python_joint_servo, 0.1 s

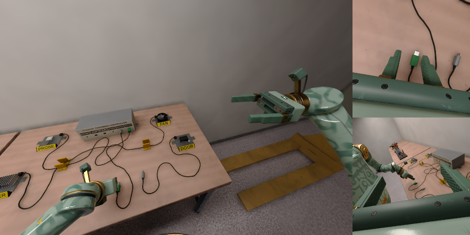R joints 34 51 -13 107 -70 86 -73, 409 -187 404, -2 100 -8, 99 1 -15, 110. L joints -19 42 -18 142 36 -106 -85, 294 295 71, 47 18 -87, 35 -94 0, 40. Torso joints 430. Base. Camera 121 3 615, 75 3 -67, 3 -100 0
right.servo_j([0.598, 0.887, -0.232, 1.869, -1.215, 1.494, -1.278])
right.gripper.move(0.110)
left.servo_j([-0.326, 0.736, -0.321, 2.471, 0.622, -1.848, -1.479])
left.gripper.move(0.040)
torso.move(0.430)
base.move(0.000, 0.000, 0.000)

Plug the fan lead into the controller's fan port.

right.servo_j([0.600, 0.886, -0.234, 1.868, -1.216, 1.493, -1.277])
left.servo_j([-0.384, 0.730, -0.337, 2.490, 0.562, -1.830, -1.464])
